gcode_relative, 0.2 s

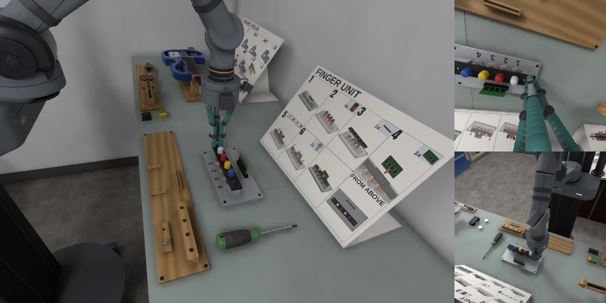R 585 8 64, 0 -1 -100, -84 54 0, 8. Base. Camera 405 -547 493, 29 73 -62, 95 -30 8

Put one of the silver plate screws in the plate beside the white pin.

G91 G1 X0.0 Y0.0 Z0.0 A-0.2 B-0.2 C-24.3 S0.0
